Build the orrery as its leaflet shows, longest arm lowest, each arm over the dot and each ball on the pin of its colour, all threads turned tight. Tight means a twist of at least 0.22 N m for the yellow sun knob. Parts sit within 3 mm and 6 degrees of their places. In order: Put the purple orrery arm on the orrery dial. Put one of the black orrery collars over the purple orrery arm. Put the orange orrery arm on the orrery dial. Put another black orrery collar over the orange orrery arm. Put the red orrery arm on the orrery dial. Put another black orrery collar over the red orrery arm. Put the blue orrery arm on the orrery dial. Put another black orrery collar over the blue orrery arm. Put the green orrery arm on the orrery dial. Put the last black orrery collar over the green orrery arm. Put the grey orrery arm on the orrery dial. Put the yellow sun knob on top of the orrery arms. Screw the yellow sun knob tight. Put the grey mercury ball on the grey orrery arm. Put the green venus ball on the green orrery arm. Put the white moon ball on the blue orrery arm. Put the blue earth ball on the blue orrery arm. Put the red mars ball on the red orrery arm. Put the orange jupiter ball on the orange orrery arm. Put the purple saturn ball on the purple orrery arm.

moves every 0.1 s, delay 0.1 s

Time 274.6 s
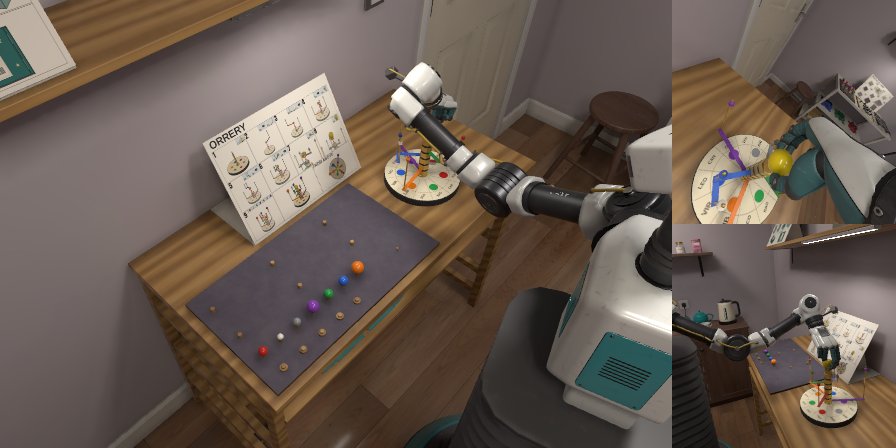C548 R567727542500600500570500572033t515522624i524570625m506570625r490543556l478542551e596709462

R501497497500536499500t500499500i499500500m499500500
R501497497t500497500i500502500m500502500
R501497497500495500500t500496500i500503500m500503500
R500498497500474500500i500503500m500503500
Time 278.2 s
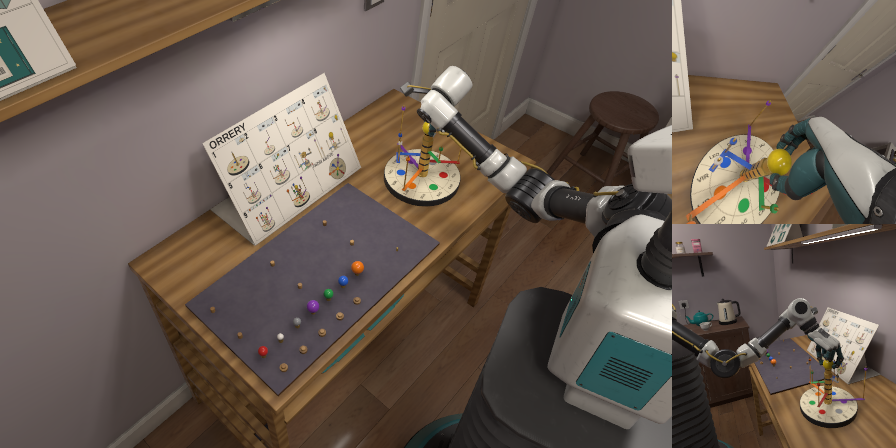C548 R567727542499600500516500599034t514521624i524570625m506569625r490541557l478542551e615716464

R500498497499552498500i499494499r500502499
R500497497499548498500t504516497i499493499m500494498
R499497497500544499500t503512498i499495499m500495499r500501500
R499497497500539499500t501503500i500498500m500499500r500499500
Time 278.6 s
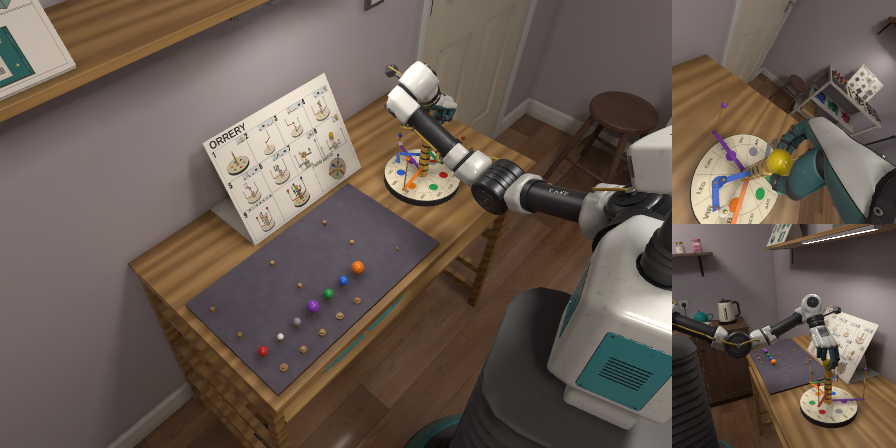C548 R567727541500600500576500565034t514521624i524570625m506569625r490543555l478542551e593707462

R500497497500528499500t500498500i500501500m500501500
R500498498499505499500t500496500i500503500m500503500
R500498498499482500500
R500498498500466500500m500502500
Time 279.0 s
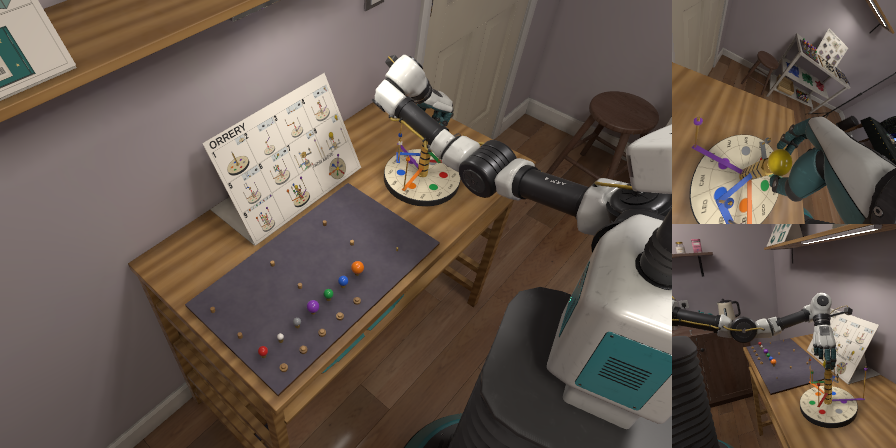C548 R567727542500600500590500544039t513518624i524572626m506572625r490542556l478542551e585695463

R501497498500459500500i500501500
R501498498500454500500
R500498498500450500500t501501500i500501500m500501500r500498503l501498502
R500498499500446500500i500502500m500502500r500498506l501498505
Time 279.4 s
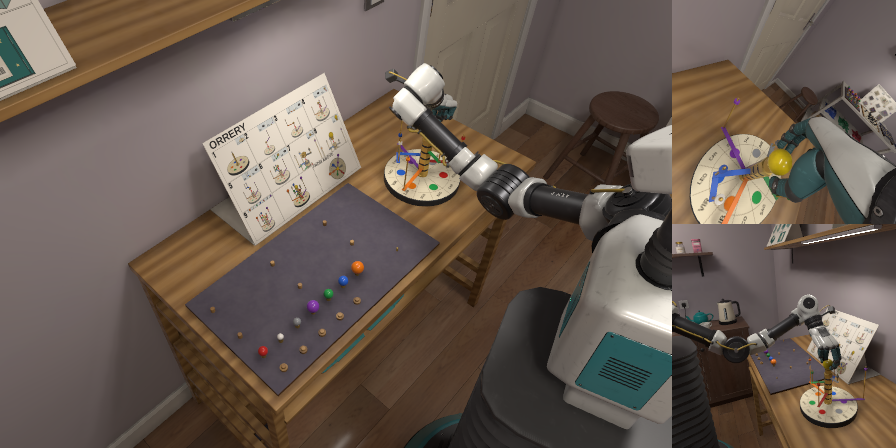C548 R567727541500600500550500587042t513517624i524574625m506573625r490542556l478542551e597711462

R500497499500445501500r500499505l500499504
R500497499500445501500r500500503l500499503
R500497498500445501500r500501504l500500503
R500497498499446501500l500500503
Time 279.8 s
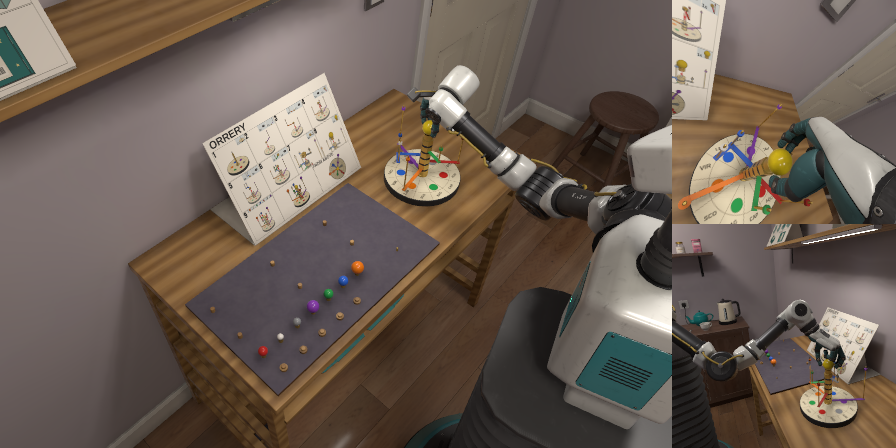C548 R567727542501600500475500597043t514518624i524575626m506575625r490540561l478540555e621716466

R499497498499447501500r500501503
R499497499499449501500r500500502l500500502
R500497500499453502500
R500497500499454502500t501500500r500499501
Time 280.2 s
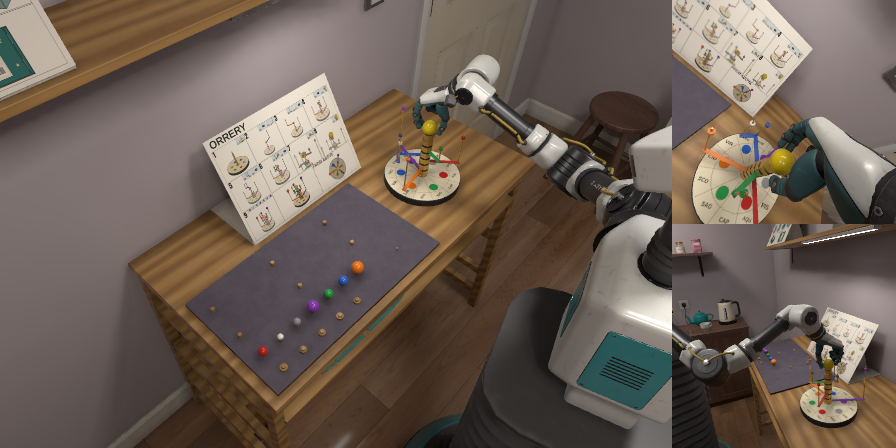C548 R567727541502600500416501555043t514518624i524575626m506575625r490541565l478540558e637706472

R501497500500456501500
R500497499500456501500t501501500i500498500m500499500l501499501
R500498498500460501500t500505500i500495500m500495500
R499498498500466501500i500495500
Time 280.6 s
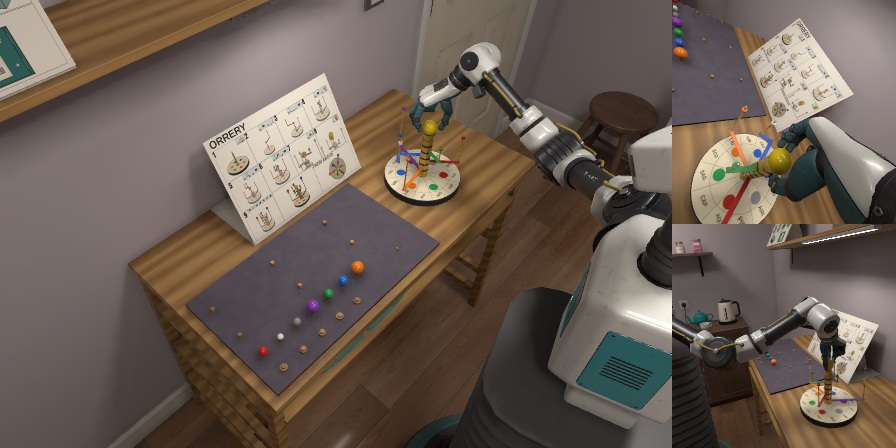C548 R567727542500600500400500496042t515518624i524574625m506575625r490540566l479539560e628699476

R500497497500475500500t500505500i500496500m500496500
Rt500504499i500498499m500500499l500500499
Rt500513498i499496499m500497499r500500498l500500498
Rt501521495i499493498m500494498r500500497l501500497
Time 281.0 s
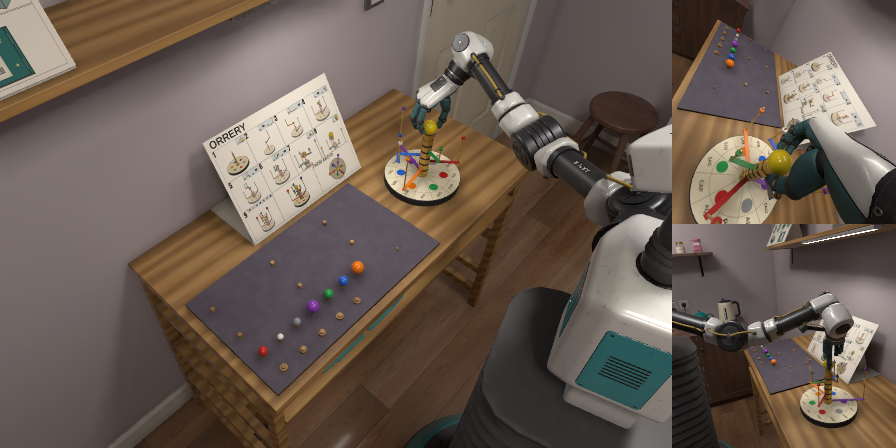C548 R566727541500600499405499468036t516520625i524570625m506571625r490540566l479539559e614690478

R500498497501500500500m500493498r500500497
Rt501521495i499490498m500491498r500500497l501501497
Rr500500497
R500497497500501500500t500521495r500500497l500500498
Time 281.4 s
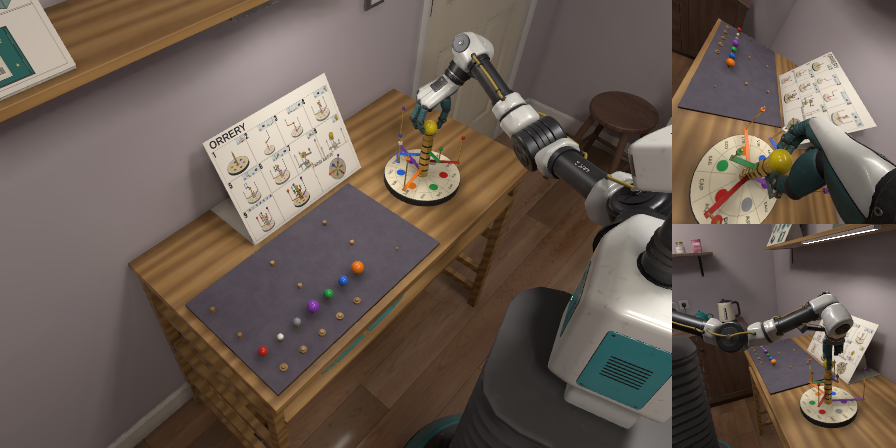C548 R567727541500600500405500467033t516522624i524570625m506570625r490540562l479539556e614690478

R500498498500510500500t500521495r500500497l500500498
R500498498500521500500t500518496i499493499m500494498l500500498
R501498498500531500500t500517496i499494499m500495498r500501497l500501498
R501498499500538500500t501515497l500501498
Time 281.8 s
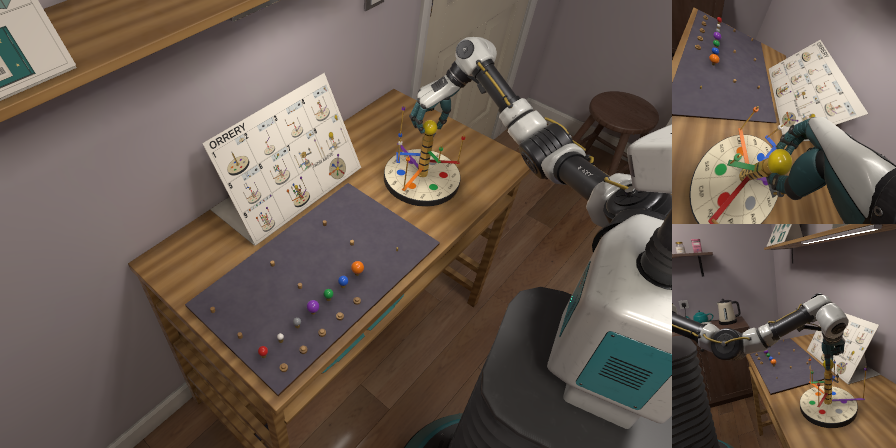C548 R567727541500600500401500486033t515521625i524569625m506570625r491540559l479540553e620695477

R500498498500543500500t501514497i499495499m500495498
R500498498500544500500r499501499l500501499
R500498498500545500500
R500498499500548500500r499501499l500501499
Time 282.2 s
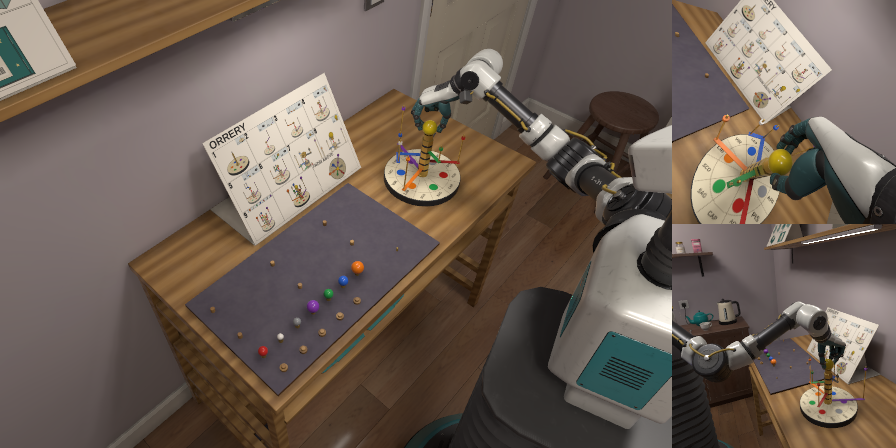C548 R567727541500600500410500544034t514521624i524570625m506570625r490541557l479541552e637703475

R500498499500550500500
R500498499500553500500t503515497i499494499m500493499r500502499
R500498499500555500500
R501498498500556499500
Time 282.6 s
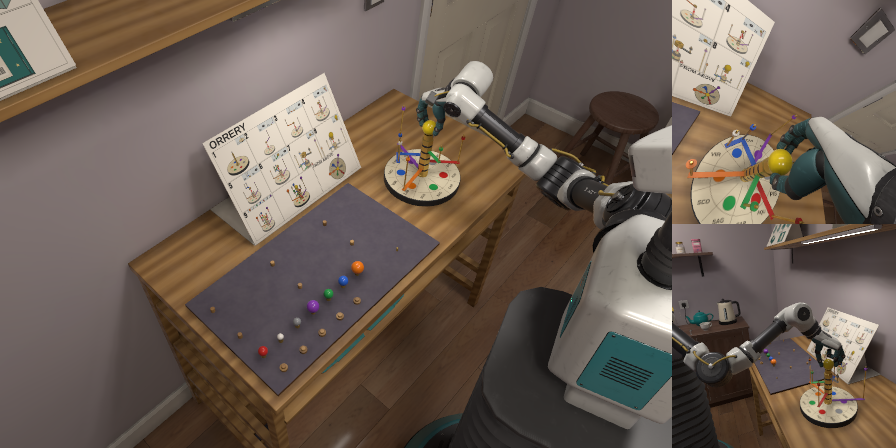C548 R567727542499600500460500592034t515521624i524570625m506570625r490542556l478542551e632712470

R501498498500555499500
R500498498499556499500t501513497m499495498
R500498498499555499500t501512498i499495499
R500498497499552498500m500496498
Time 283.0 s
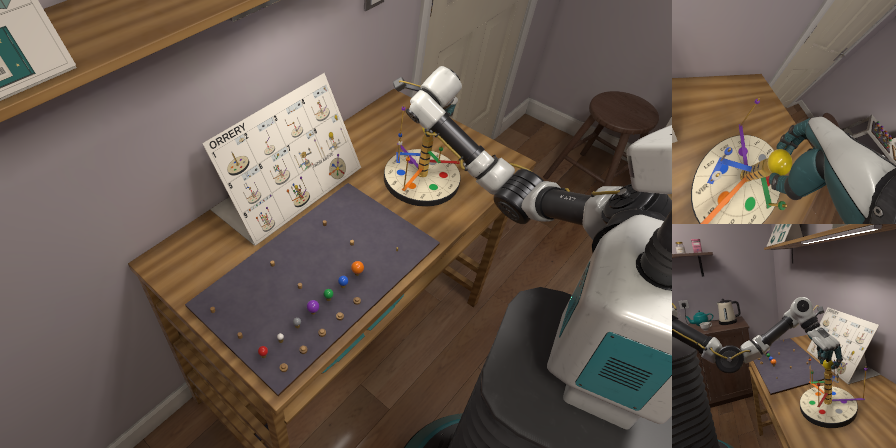C548 R567727542499600500536500593034t515521624i524570626m506570625r490543556l478542551e608715463

R501498497499548498500
R501498497499544499500t501508498i500497499m500497499
R501497497500538500500t500502500i500499500m500499500
R501497497500526499500t500498500i500501500m499501500
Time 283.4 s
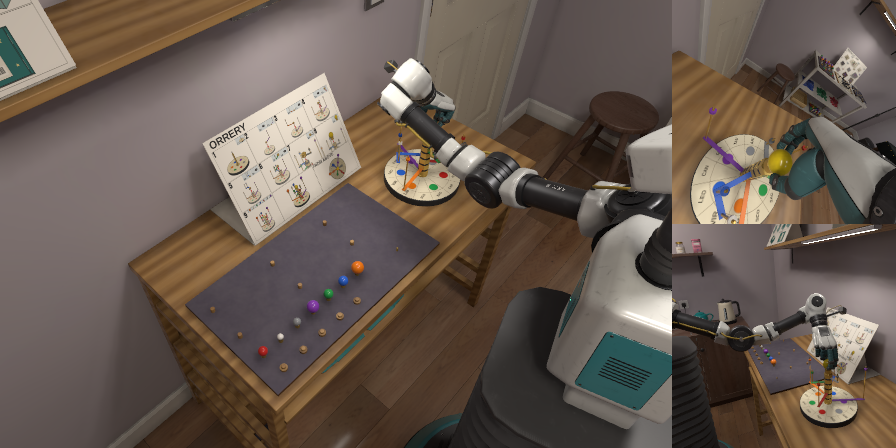C548 R567727542500600500585500552035t515521624i524570625m506570625r490543556l478542551e589702462

R500498497500503500500t500496500i500503500m500503500
R500498497500480500500t500496500i500504500m500504500
R501499498500465500500t500498500
R501498499500458500500i500502500m500501500
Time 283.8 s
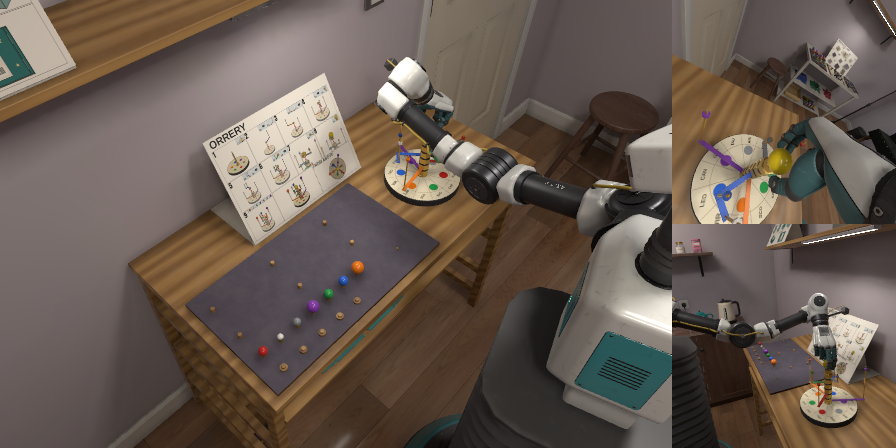C548 R567727541500600500583500555042t514517625i524574626m506574625r490543556l478542551e587699462

R501498499500453500500r500499502l500499501
R500498499500449500500t501501500m500501500r500498506l501498505
R500498499500446500500r500498504l500498504
R500498499500445501500r500499506
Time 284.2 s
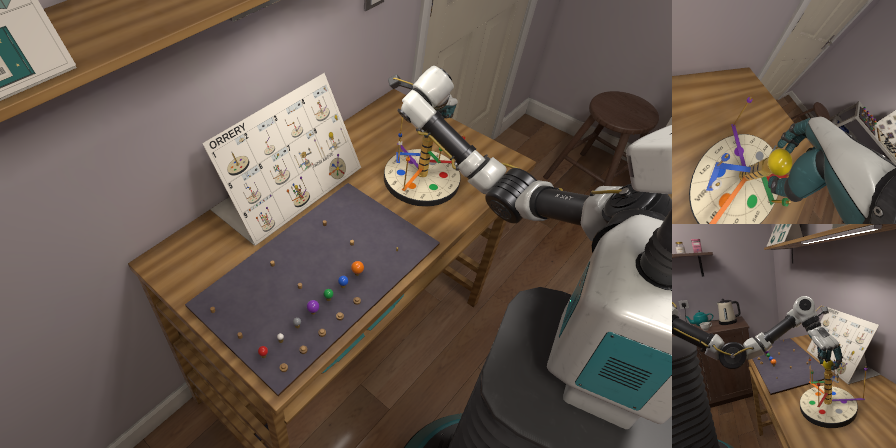C548 R567727542501600500531500595043t515517625i524575626m506575625r490541559l479540554e603714462

R500497498500445501500t500501500r500499505l500499505
R500497498500445501500
R500498498499446501500r500500502
R500498498499447501500r500500501
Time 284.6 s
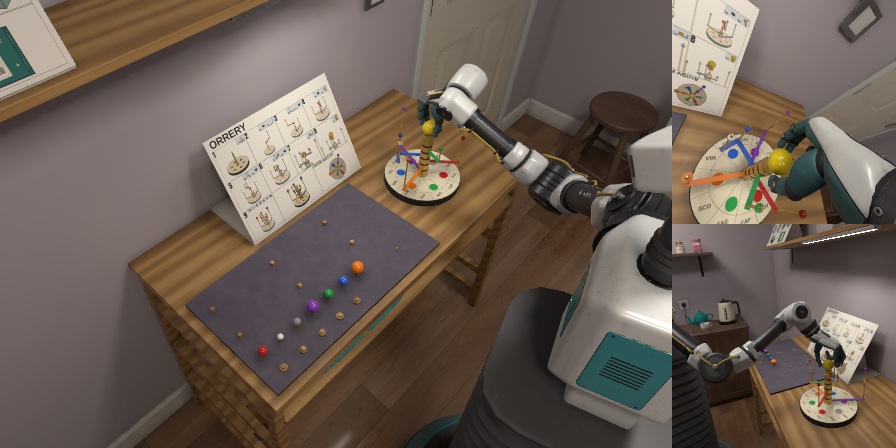C548 R567727541501600501455500589043t515518625i524575626m506576625r490540565l478539559e628714468

R500497499499450501500
R500497500499453501500
R500497500499455502500
R500497500500455501500
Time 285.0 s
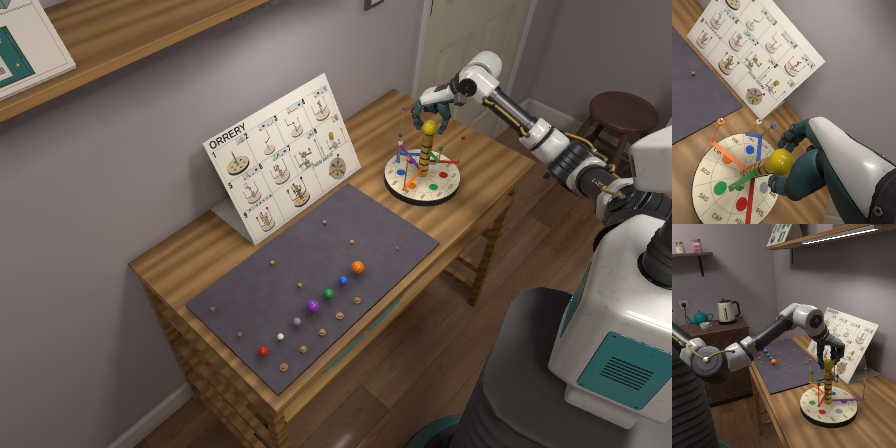C548 R567727541501600500408501539043t515518625i524575626m506576625r490540566l478539559e638704474

R500497499500456501500t500503500i500497500m500498500
R499498498500461501500t500506500i500494500m500496500
R499498497500467501500m500496500
Rt500500499m500496500
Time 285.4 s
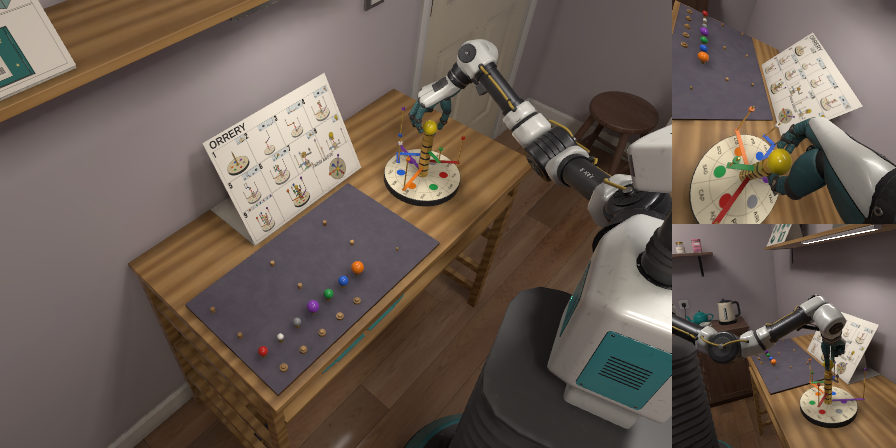C548 R567727542500600500401500483037t515520625i524572626m506573625r490540566l478539559e623696477

R500497497501504499500t500508498i499497499m500498499
R502498498501524499500t500517496i499494498m500496498r500500497l501501498
R503498498500536500500t501523495i499491498m500494498l501501497
R501497498500541500500r500500497
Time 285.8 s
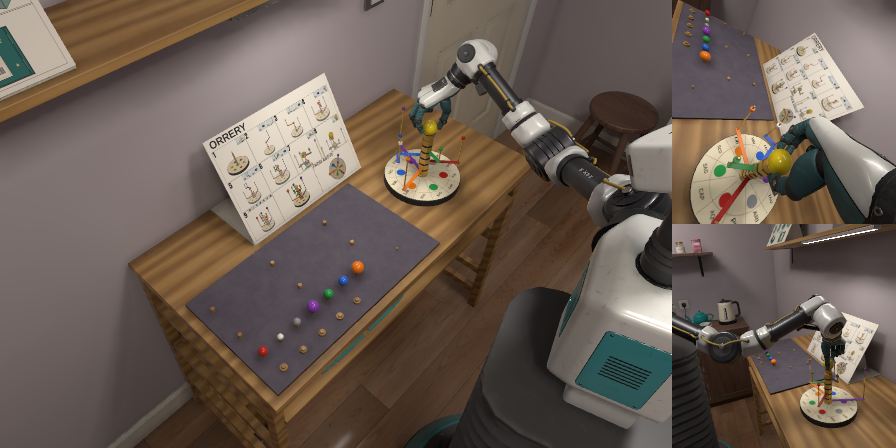C548 R567727542500600500400500493034t514521624i524570625m506570624r490540564l479539558e623696477

R500497498500544500500i499488498m500492498r500500497l501500498
R499497498500545500500t504519496i498488497r500500497l501500498
R499498498500547501500l500500498
R499498498500549500500t504517496i498490497m500493498r500500497l500500498
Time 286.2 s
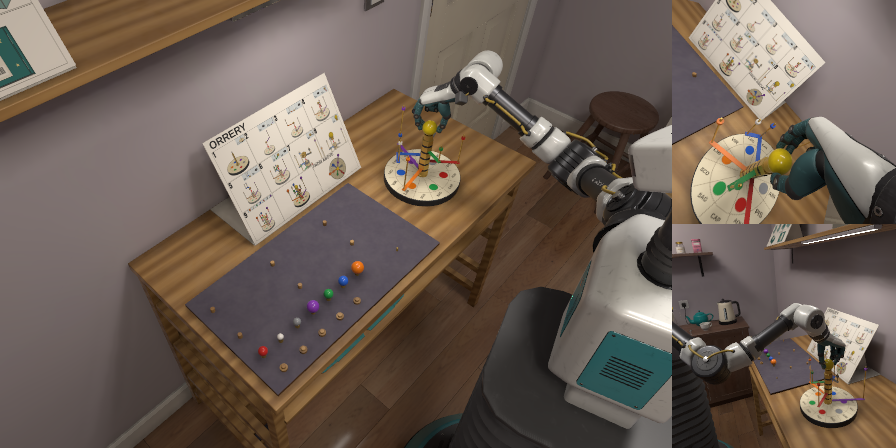C548 R567727542501600500415501552033t514522624i524570625m506570624r490540561l479540555e638703474

R500498498500552500500t504516497i499492498m500495499l500500498
R500498498500554500500t504515497r500501497l500501498
R500498498500555499500l500501498
R500498498500555499500
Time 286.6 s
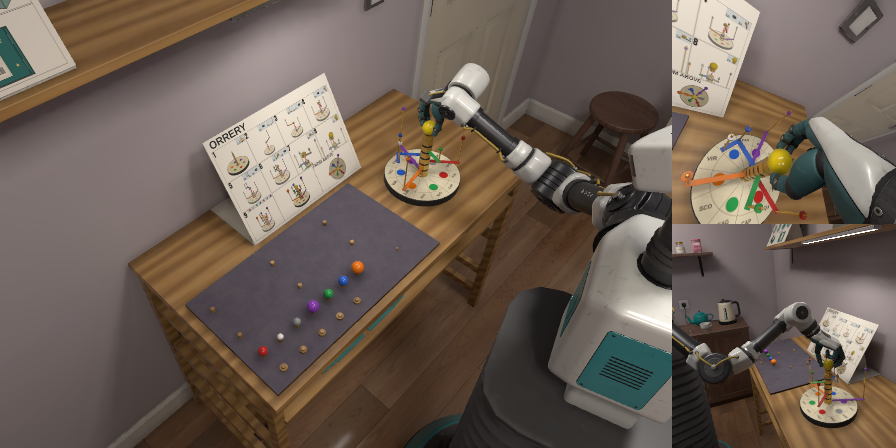C548 R567727542499600500471500596034t514522624i524570625m506570625r490541558l479540553e629713468

R500498498500556499500t504514497r500501499l500501499
R500498498500556499500l500501499
R500497498499554499500i498492498m500496498r499501499
R500497498499550499500r499501499
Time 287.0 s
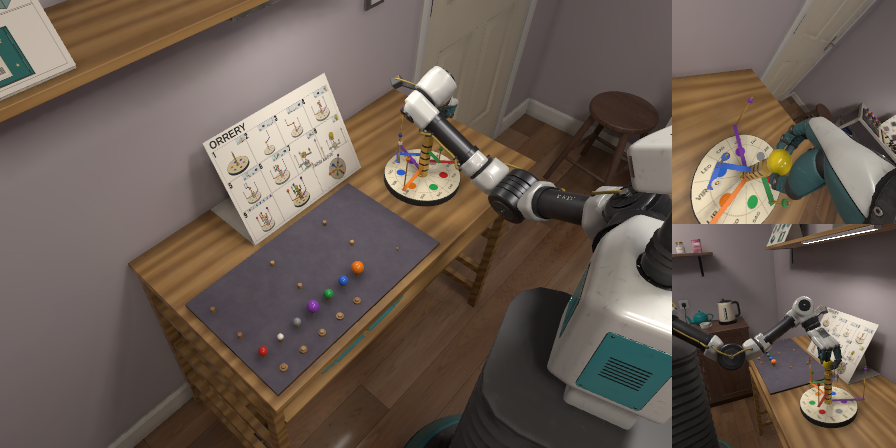C548 R567727541499600500546500589034t515521624i524570625m506570625r490542557l478541551e604714462

R500497498500546499500t503513498i499494499m500497499
R500497497500540499500t501505499i500497500m500499500
R500497497499533499500t500499500i501501500m500501500r501499501
R500497497499513499500t501497500i500503500m500502500
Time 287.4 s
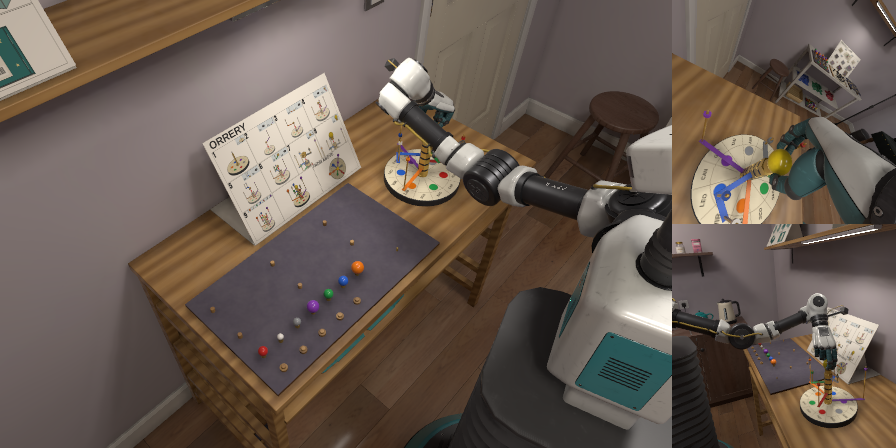C548 R567727541500600501589500546035t515521624i524570626m506570625r490542556l478542551e588700462

R500498497500488499500t501496500i500504500m500504500
R501499497500469500500
R501498498500461500500t500498500
R501497499500455500500t500501500i500501500r500499502l500499504
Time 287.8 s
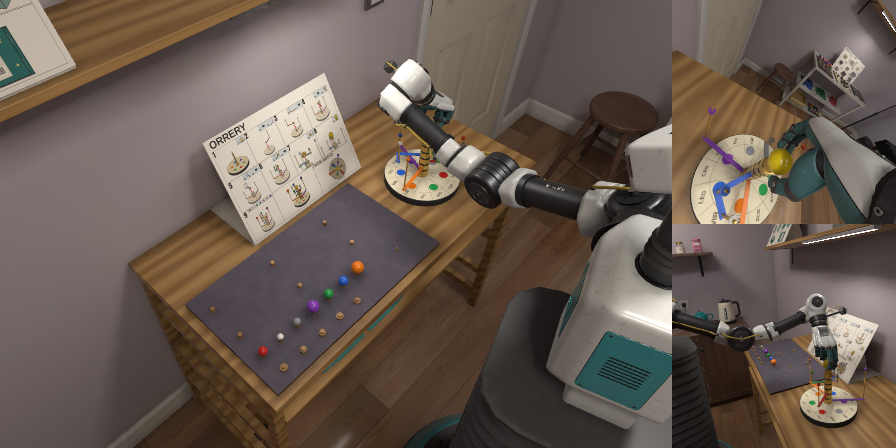C548 R567727541500600500578500562042t515517624i524574626m506574625r491541557l478542551e589702462

R500498499500451500500r499499506l500499503
R500498499500447500500l501498506
R500498498500446500500m500501501
R500497498500445500500r500500502l500500503
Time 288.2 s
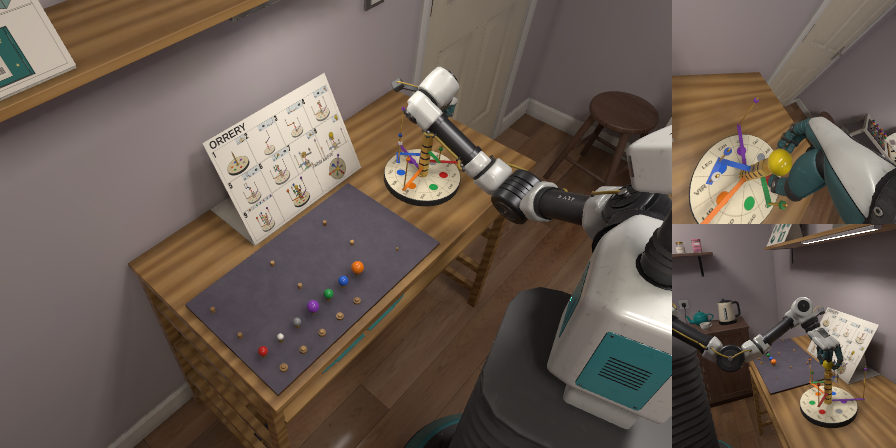C548 R567727542501600500520499598042t515518624i524575626m506575625r490540562l479540556e606715462

R500497498499444501500r500500502l500500502
R499497499499445501500r500500502l500500502
R499498499499447501500r500500502
R499498499499448501500
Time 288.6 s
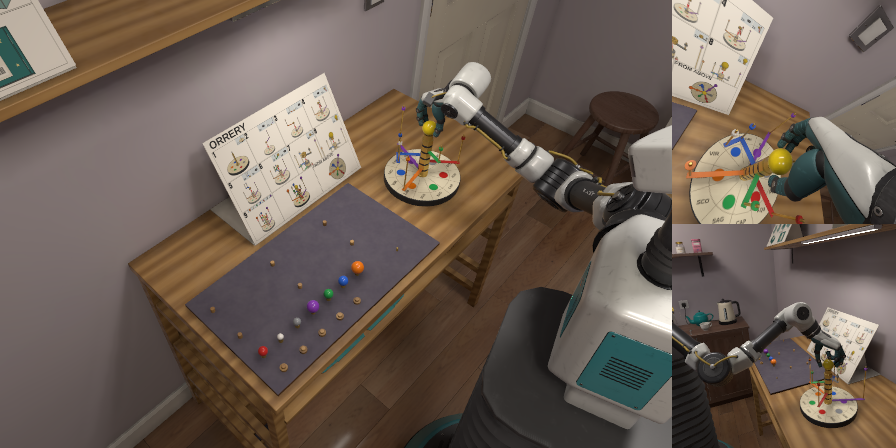C548 R567727541502600501445500584042t515518624i524575626m506576626r490540565l478539559e631713469

R500497499499451502500r500500501
R500496499499454502500
R501497500499456501500
R500498500500456501500
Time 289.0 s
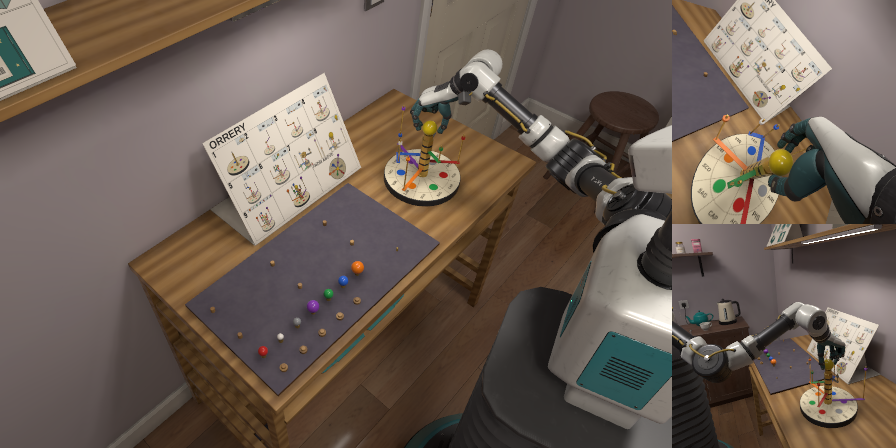C548 R567727541501600500405501530042t515518624i524575626m506576626r490540566l478539559e637703474

R500498499500458501500t500505500i500494500m500494500
R499497497500464501500
R500497496500472500500t500505500
R500497496500484500500t500505499i499498499m500499499
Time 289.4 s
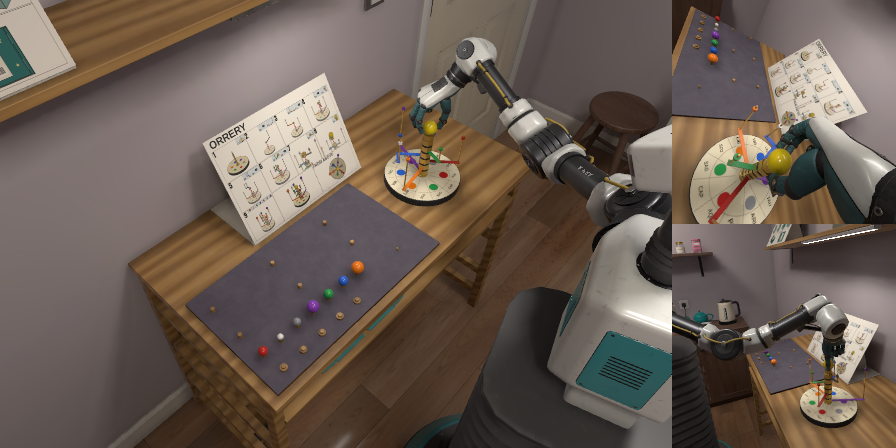C548 R566727542499600500403499477036t516520625i524571626m506571626r490540566l478539559e620695477

Rt500513497i499495498m500496498r500501498l501500498
Rt500521495i499492498m500493497r500500497
Rt500521494l501500497
Rt500521494i499491498m500492497r500500497
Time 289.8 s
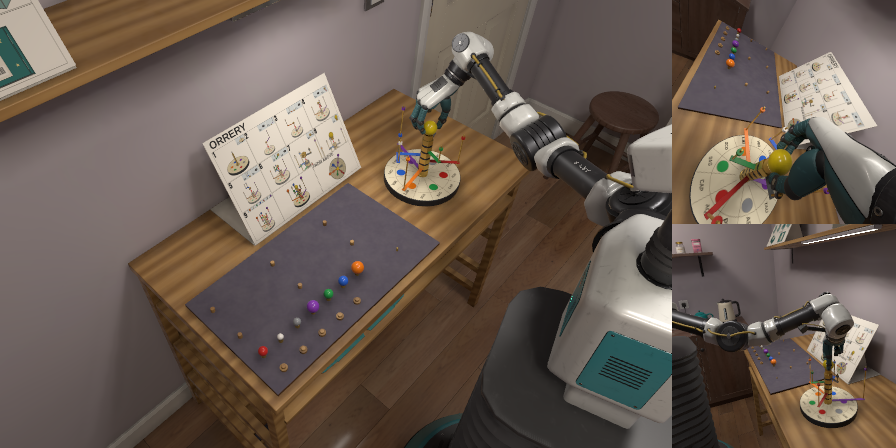C548 R567727541499600499405499467034t516521624i524570625m506570625r490540564l479539558e614690478

R500497498501507500500t500521495r500500497l500500498
R500497498501517500500l500500498
R501497498501528499500m500492498r500500497l500500498
R501498499500537500500
